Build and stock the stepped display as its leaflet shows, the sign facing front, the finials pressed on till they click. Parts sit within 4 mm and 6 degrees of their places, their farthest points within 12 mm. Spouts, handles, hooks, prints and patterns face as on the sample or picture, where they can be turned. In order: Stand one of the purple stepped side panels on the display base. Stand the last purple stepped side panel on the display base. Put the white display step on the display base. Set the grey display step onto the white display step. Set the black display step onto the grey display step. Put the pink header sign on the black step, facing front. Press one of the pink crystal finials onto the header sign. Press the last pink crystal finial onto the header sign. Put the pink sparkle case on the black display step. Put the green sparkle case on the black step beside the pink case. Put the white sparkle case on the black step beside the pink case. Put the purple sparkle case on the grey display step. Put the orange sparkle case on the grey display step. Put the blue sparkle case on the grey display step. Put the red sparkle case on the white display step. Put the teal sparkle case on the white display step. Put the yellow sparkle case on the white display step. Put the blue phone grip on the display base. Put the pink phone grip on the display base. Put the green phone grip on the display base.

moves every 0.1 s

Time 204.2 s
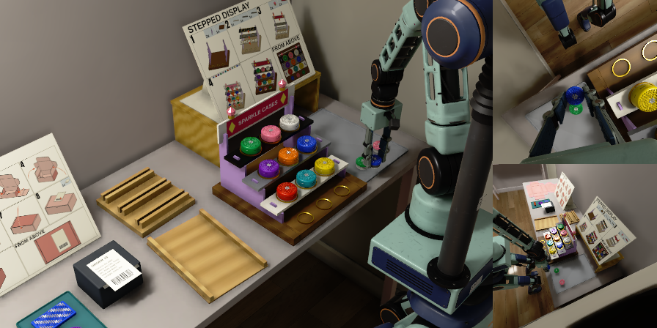C537 R591782622500600501413500451039e602641570

R475500455499494500500
R472500457499494500500
R469499459499494500500
R467499462499494501500
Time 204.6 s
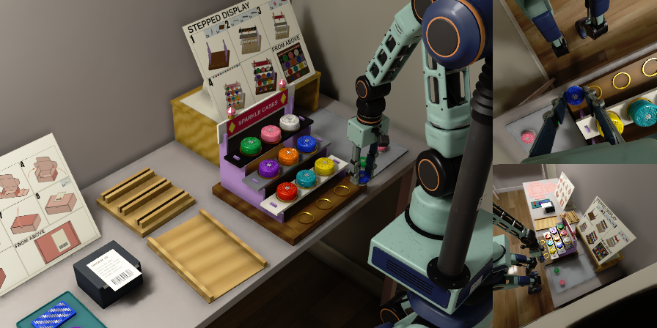C537 R579782603500600501418501443039e599637560

R464499465499494501500
R461499467499495501500
R458500470499495500500
R457500472499494500500
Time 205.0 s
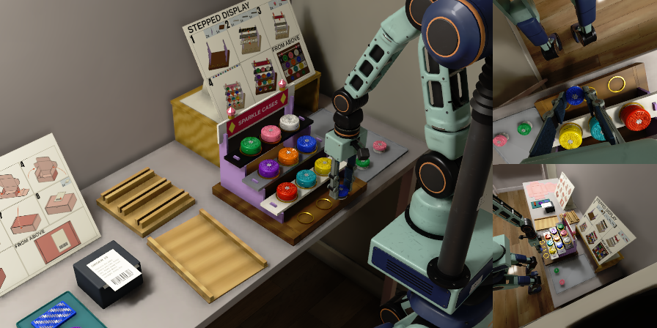C537 R562781589500600501423501436039e594637555

R457499475499495501500
R458499476500495501500
R465503481500496501500
R474507486499497501500
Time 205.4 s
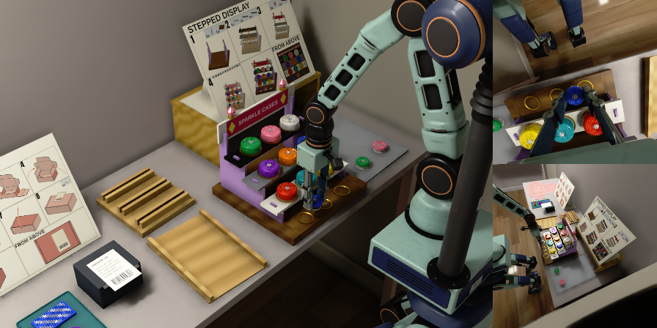C537 R544782579500600501428501431039e586639554

R485511493499498501500
R493512497
R499508499
hold
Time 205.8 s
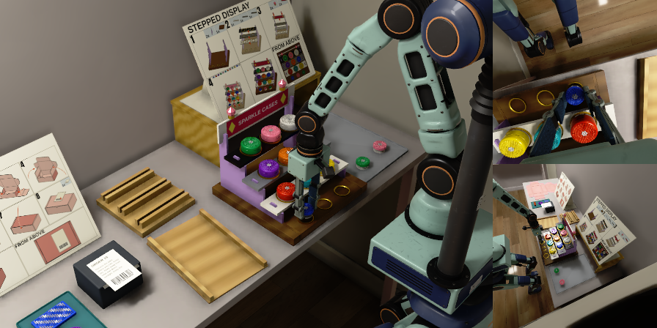C537 R539786577500600500429500430039e581641556

hold
hold
R499504500
R499508500500499500500
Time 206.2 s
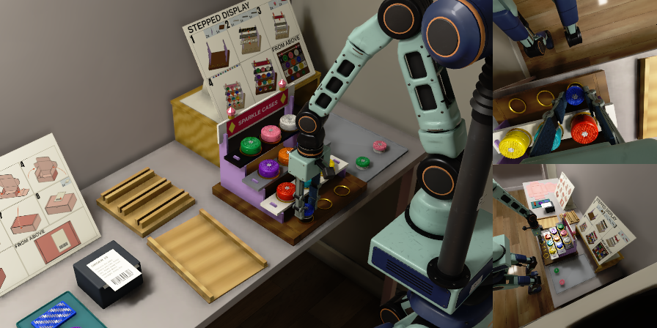C537 R540787577499600500429500430039e581641557

R500509500
R500507499
R500504499
R500501500500500500510
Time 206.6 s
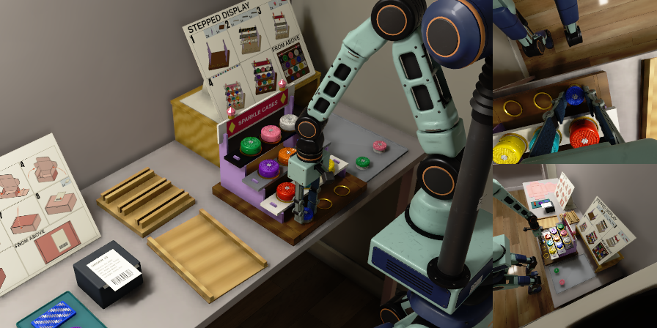C537 R539790577499600500429500429039e578643558

R500500500
hold
hold
hold
hold
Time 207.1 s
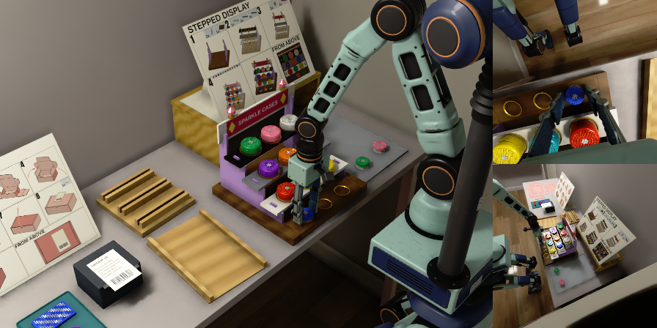C537 R539790577499600500430499429050e578643558

R500492500500500500504
R501484501
R505482503
R510485507500499500500
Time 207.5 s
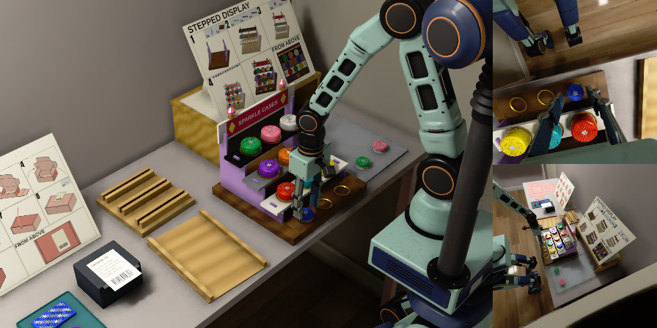C537 R540784577499600500430500429054e583640556

R520491514500497500500
R529497521500496499500
R536500526500495499500
R541501529500495500500
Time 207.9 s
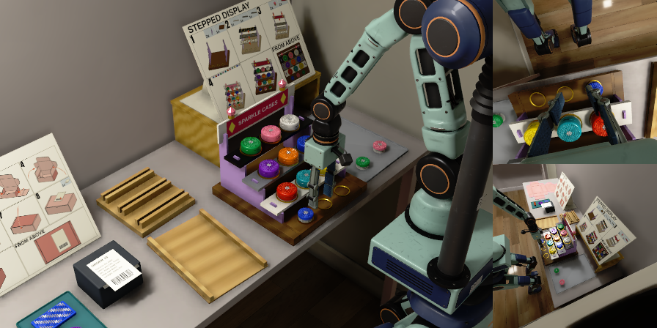C537 R552782585500600500434500425054e590638556

R543500530500495500500
R541500531500494499500
R539500533501494499500
R537500535501494499500
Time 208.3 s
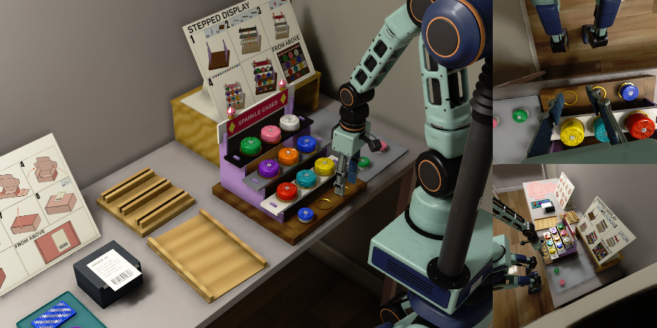C537 R570782599499600500440499420054e598638560

R535500538501494499500
R533501541500494499500
R530500543500494499500
R527500544501494499500
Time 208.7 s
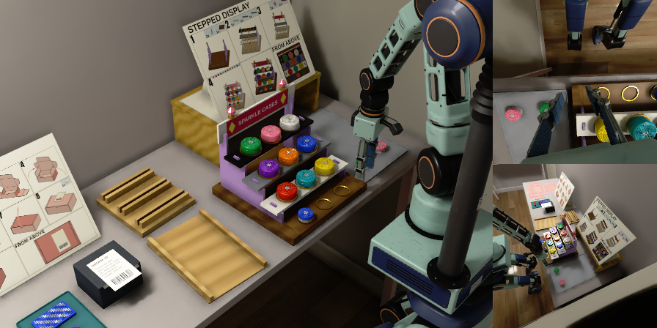C537 R586782616500600499448499415054e603640569

R524500546501494500500
R522500548501495500500
R519500549501495499500
R517501548501494499500
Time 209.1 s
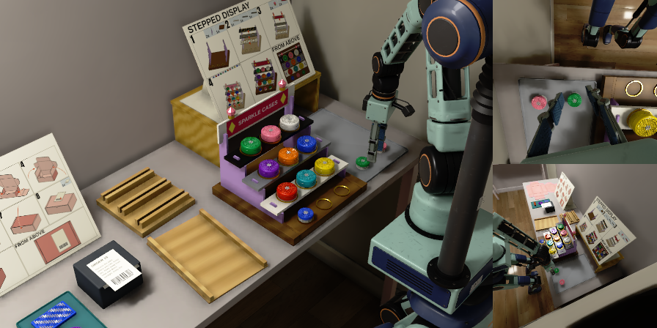C537 R596782637500600500455499411054e607646580

R515501548501494500500
R515501546501495500500
R512503539501496499500
R509507529501497499500
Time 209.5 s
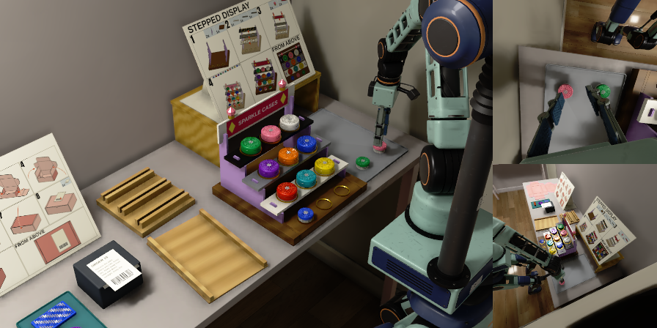C537 R603783656500600499462499407054e610653592

R505511517501498500500e506512514
R503512507
R500508502
hold
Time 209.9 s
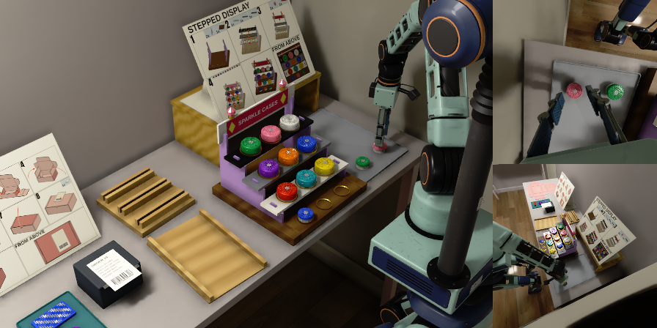C537 R604787661500600500464500407054e612658596

R500500500
hold
hold
hold
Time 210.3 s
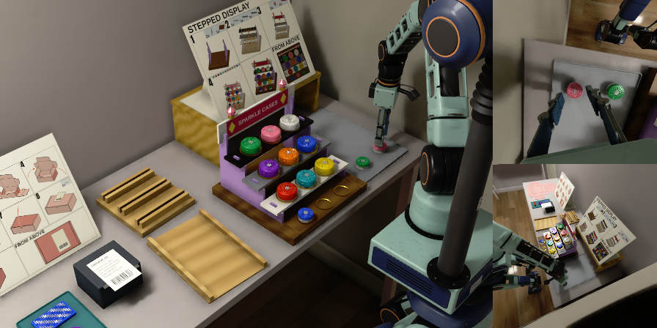C537 R604787661500600500464500407054e612657596

R500509500500499500500
R500518500
R500520500
R500516500
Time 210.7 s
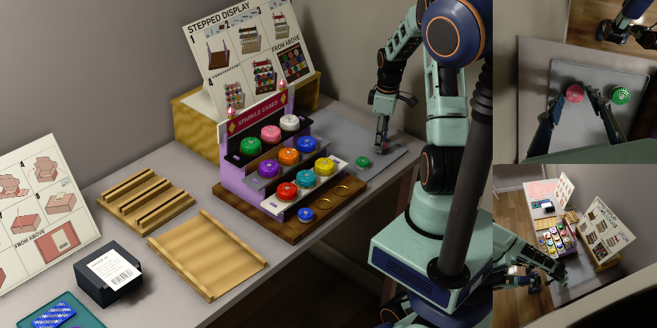C537 R604793661500600500465500406054e612660599

R500509500
hold
hold
R500500500500500500483
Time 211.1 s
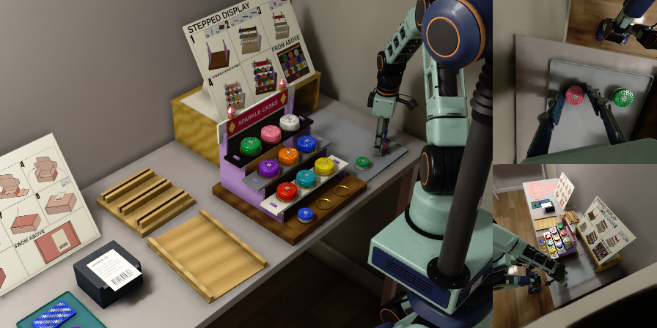C537 R604795661500600500465500407054e612662600

R500500500
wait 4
R500500500500500500497
R500500500500500500497
R500500500500500500497
hold
R500500500500500500497
R500500500500500500497
R500500500500500500497
R500500500500500500497
R500500500500500500497
R500500500500500500497
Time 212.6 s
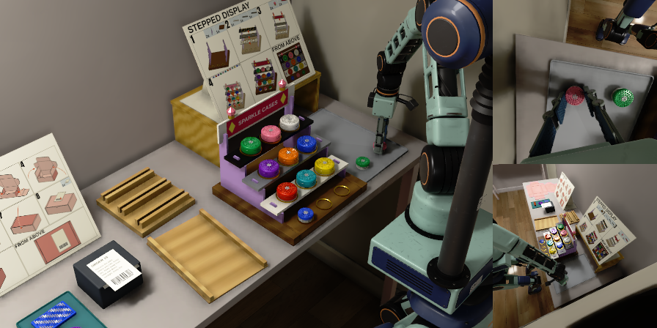C537 R604795661500600500465500406039e612662600

R500498500500500500497
R499491500500500500497
R499483499500500500497
R498475493500500500497
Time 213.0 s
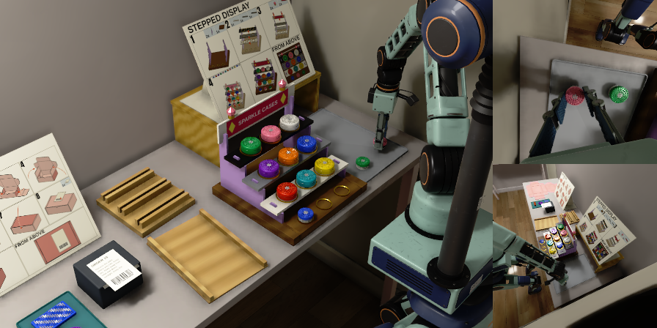C537 R604790660500600500465500406039e612660598

R497473485500502500500
R494478473500504500497
R492487461499505500500
R489494453499506500500
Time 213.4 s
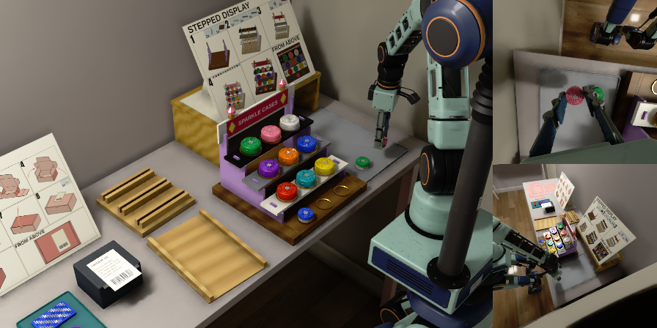C537 R601782647500600501459501409039e610650587

R487498450499507500500
R483500449499508500500
R480499450499508500500
R476499453499507500500
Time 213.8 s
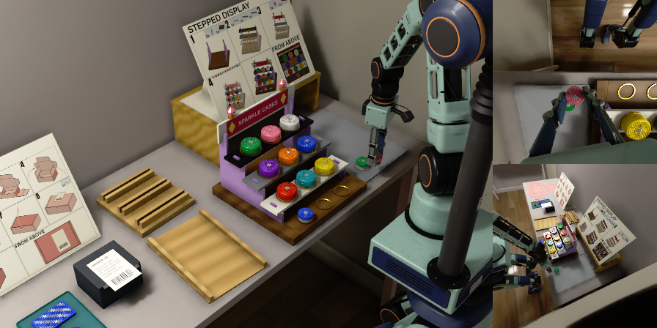C537 R594782628500600501450501413039e606642574

R473499455499507500500
R469499457499507500500
R465499459500507501500
R462500463500508501500
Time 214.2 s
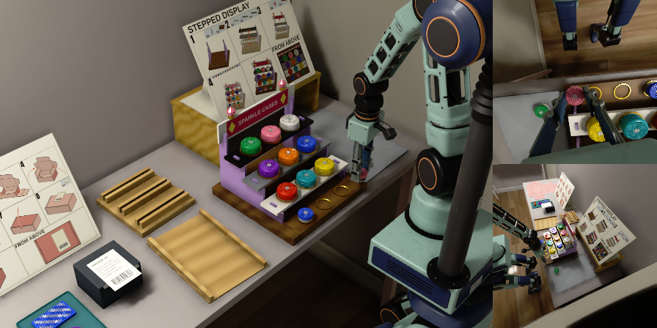C537 R578781607500600501440501420039e601638564

R459500466499508500500
R458499470499507500500
R459500472499506501500
R464502476499505501500
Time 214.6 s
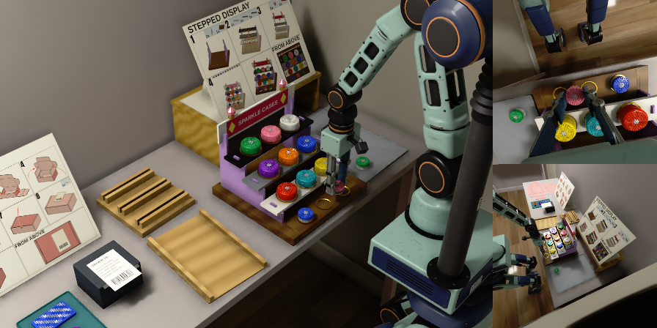C537 R562781595501600501433501426039e594638559

R473506483500504501500
R484511491500503501500
R493513496
R498508499
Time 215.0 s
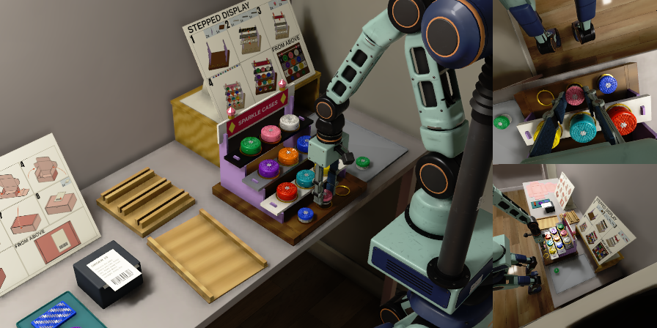C537 R553786590500600500429500429039e588640560

hold
hold
hold
R501504500
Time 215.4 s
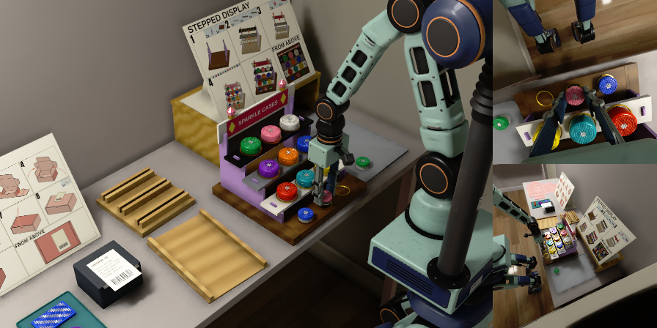C537 R553786590500600500429500429039e587640561

R501508500
R500509501
R500507501
R500504500
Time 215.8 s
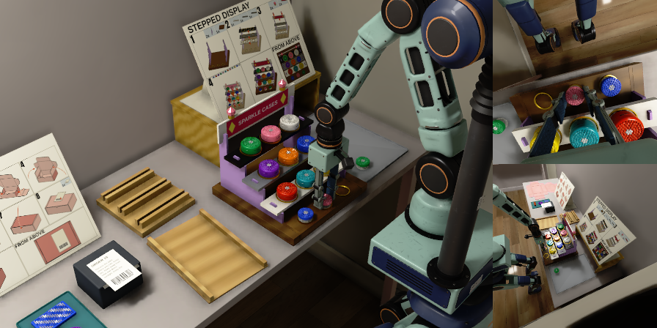C537 R554790591500600500429500429039e585642563

R500501499500500500510
hold
hold
hold
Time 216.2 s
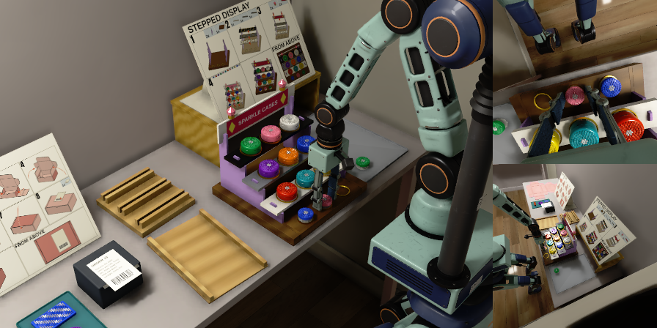C537 R553790590500600500429500429050e585642563

hold
hold
R500492500500500500504
R501485501
R505481503
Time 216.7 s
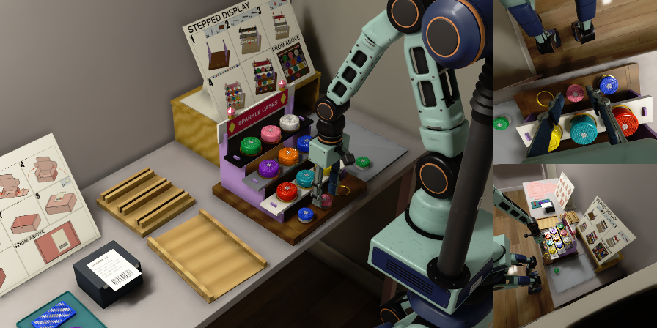C537 R554785591500600501429500429054e587640561

R511483505500501500500
R521489510500502500500
R530494516500502500500
R536496522499502500500
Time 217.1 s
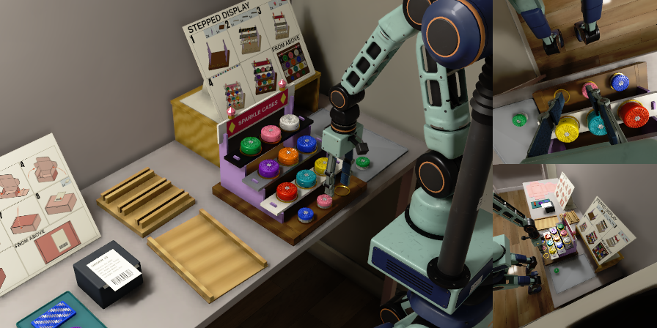C537 R564781596500600500428500431054e595638558

R540495526499503500500
R538494532500503500500
R533494536501503499500
R528495541501503499500
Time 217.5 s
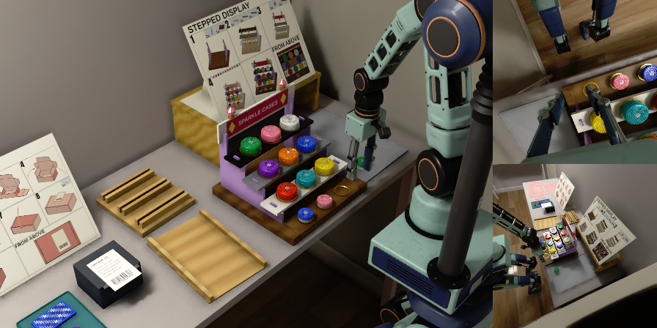C537 R580778610499600500425500434054e601637561

R522495544500503499500
R516495547500503499500
R510496547
R505501543501502500500
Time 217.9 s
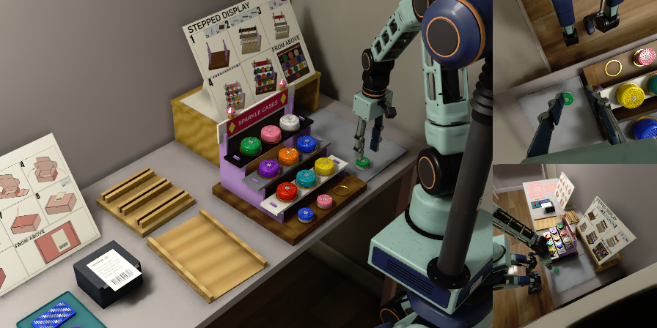C537 R587776628500600499423499437054e602641571

R503507538501502500500
R502517527501502500500
R501524516
R501522507
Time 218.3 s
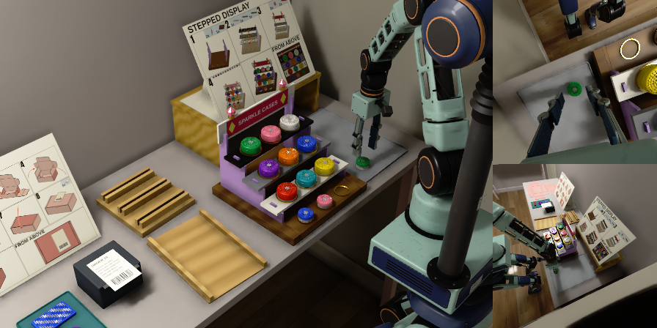C537 R588784640500600499421499439054e600648582

R500516502
R500509499
hold
hold
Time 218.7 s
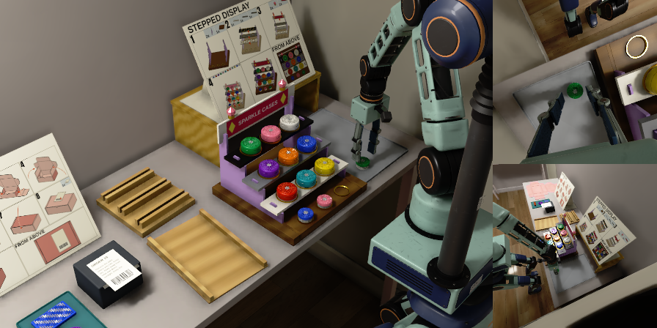C537 R588788640499600500421500439054e600650585

hold
R499509500500500499500
R499517501
R499519501500499500500
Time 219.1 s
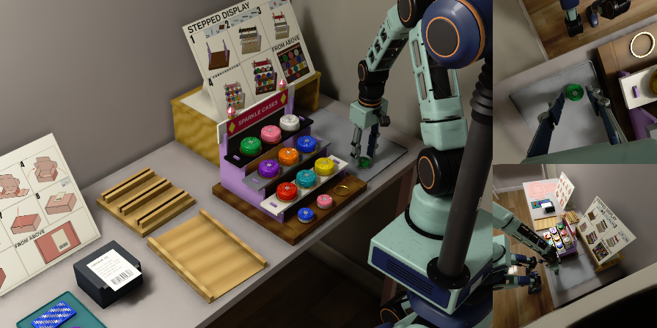C537 R588791641500600500421500439054e598651588

R500515500
R500509499500500500500
hold
hold
R500499500500500500483
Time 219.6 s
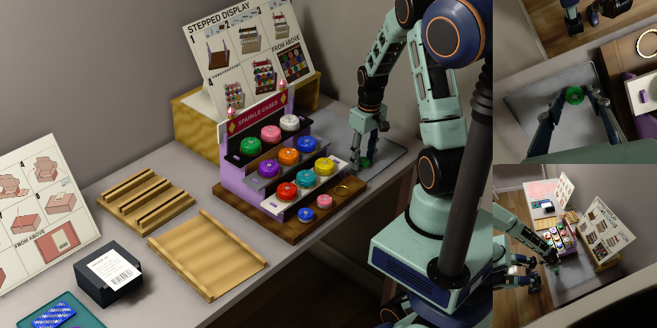C537 R588796640500600500421500438054e598654590

hold
R500500501
hold
hold
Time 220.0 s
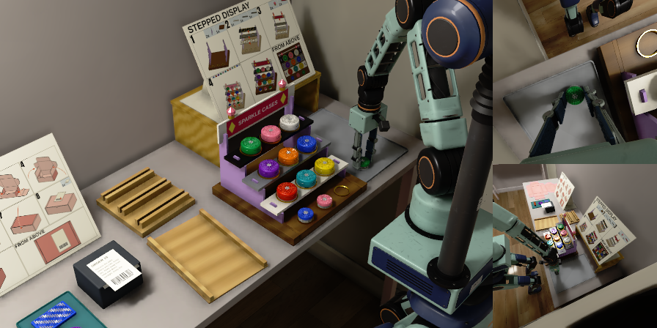C537 R588795641500600500421500438039e598654590

hold
R500492500500500500497
R500483499500500500497
R501476496
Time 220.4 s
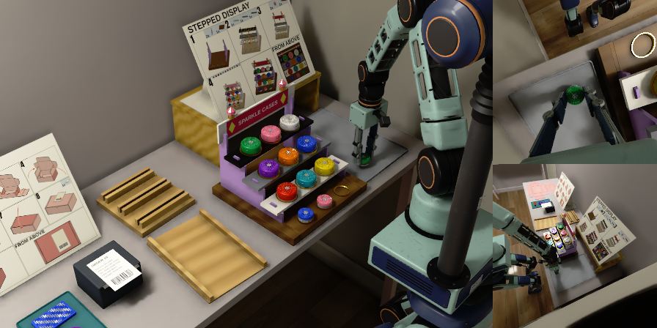C537 R588791640500600500421500438039e599652588

R501473492
R503478482500499500500
R505486471500498500500
R503493460500497500500
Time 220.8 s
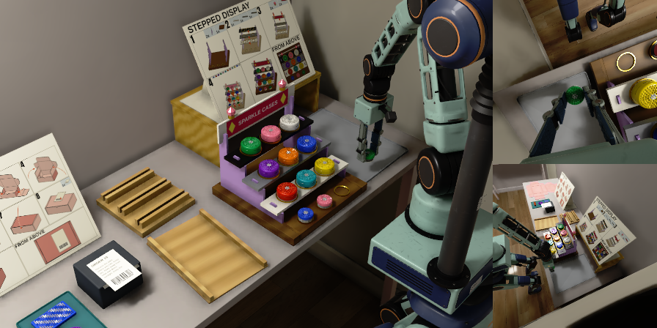C537 R589782631500600501422501437039e601645577

R498497454499496500500
R487498453499496500500
R477498458499496500500
R468498466499496499500
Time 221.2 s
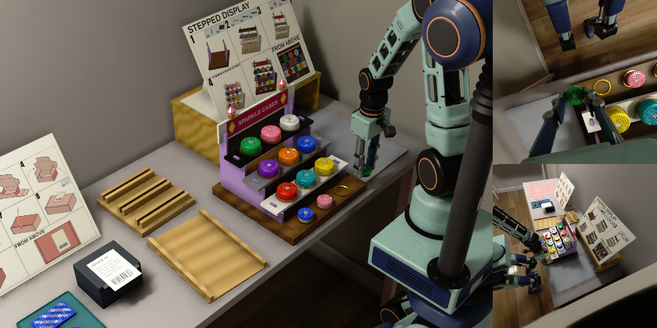C537 R582781612500600501426501432039e600639565

R462499474499496500500
R465502482
R473506489499498500500
R484510495
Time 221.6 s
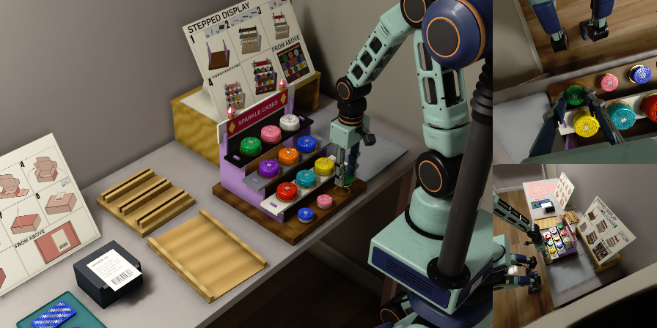C537 R568783605501600500429501429039e595639563

R493512498
R498509499500500501500
hold
hold
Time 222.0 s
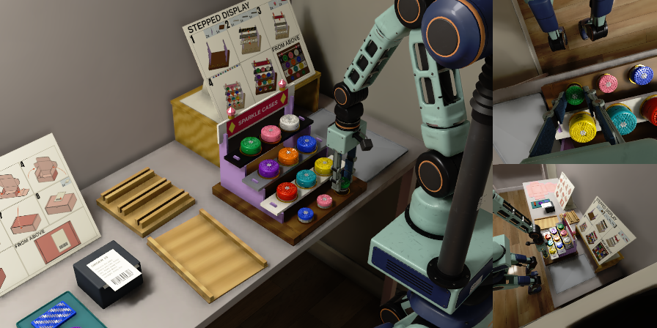C537 R567786604501600500429500429039e592641566

hold
R501504500
R502508500
R502509500
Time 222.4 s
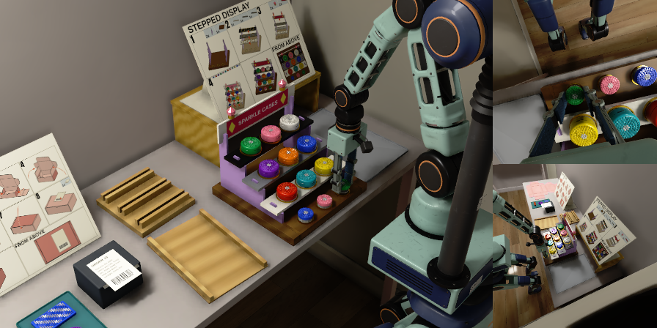C537 R567788604501600500429500429039e592642567

R501506500
R500503500
R500502500500500500510
R500501500
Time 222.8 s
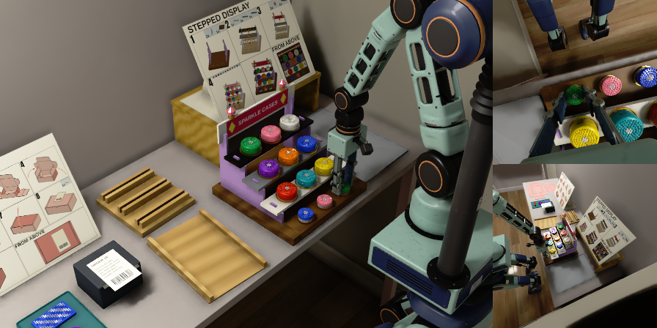C537 R568789604501600500429500429040e591642569

hold
hold
hold
hold
R500492500
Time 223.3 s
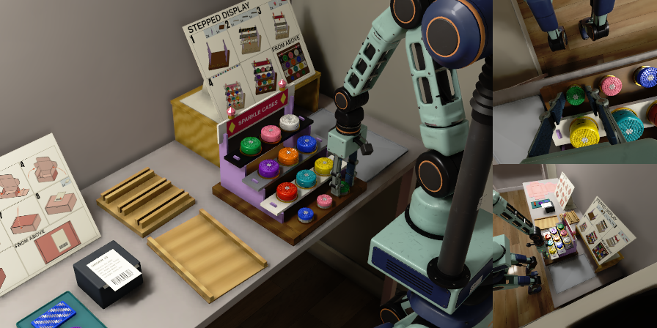C537 R568789604500600500429500429050e591642569

R500483501
R504474504
R508469509
R515464515
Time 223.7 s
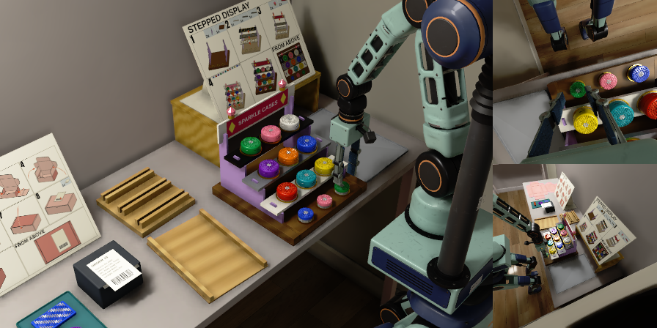C537 R569779606500600500429500429050e597638561

R520460521
R522458524
R522459524500500500500
R520463521
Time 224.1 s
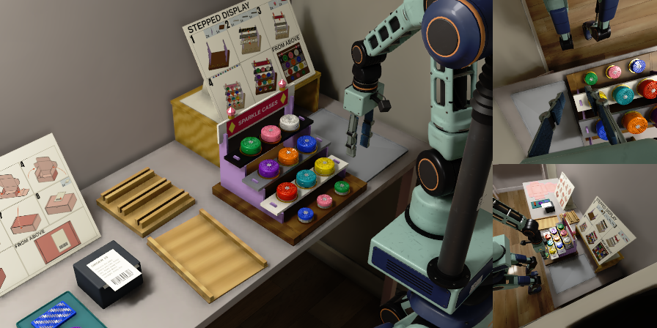C537 R579761616500600500429500429050e604635552

R518468518
R513477514
R508485510500500500500
R504493505
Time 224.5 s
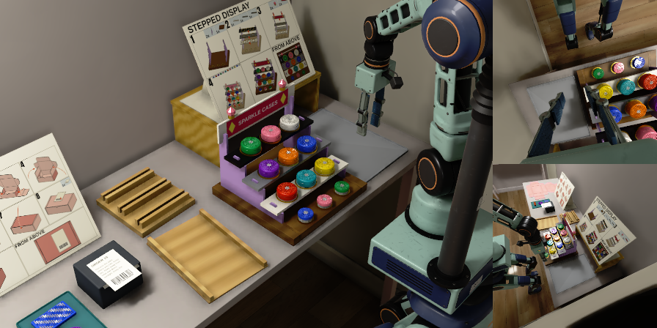C537 R585750622500600500429500429050e607634549

hold
hold
hold
hold
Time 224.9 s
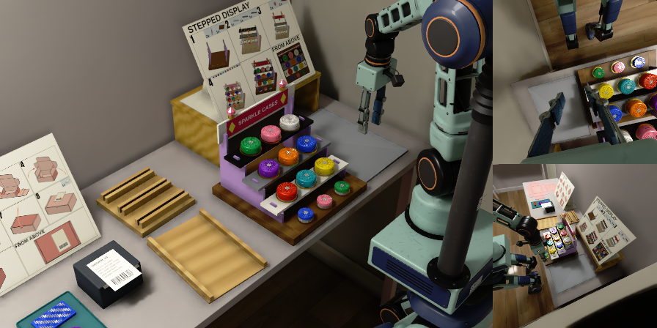C537 R586749622500600500429500429050e607634549

hold
hold
hold
hold
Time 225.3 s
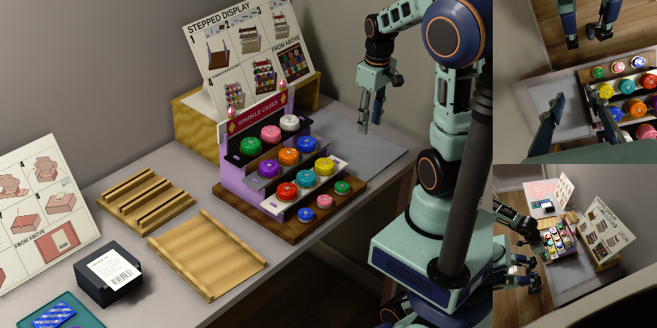C537 R585750622500600500429500429050e607634549

done
